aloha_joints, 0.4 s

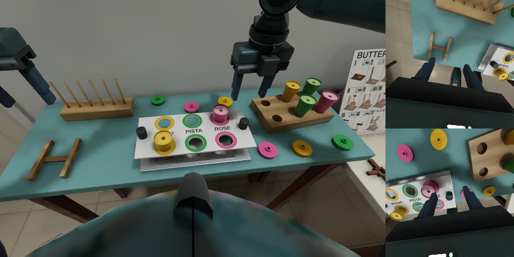R joints 104 37 -93 101 102 -93 55, 451 -141 146, 0 0 -100, 15 -99 0, 62. L joints 123 72 -101 115 108 -104 51, 369 329 197, 0 0 -100, 12 -99 0, 68. Torso joints 354. Base. Head 0 50. Camera 106 0 418, 64 0 -77, 0 -100 0
[2.144, 1.256, -1.768, 2.014, 1.878, -1.812, 0.894, 0.62, 1.821, 0.653, -1.626, 1.766, 1.782, -1.623, 0.963, 0.56, 0.354, 0.000, 0.000, 0.000, 0.002, 0.873]

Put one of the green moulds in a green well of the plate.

[2.145, 1.255, -1.767, 2.012, 1.879, -1.814, 0.894, 0.62, 1.829, 0.867, -1.637, 1.720, 1.752, -1.672, 0.659, 0.56, 0.354, 0.000, 0.000, 0.000, 0.002, 0.873]
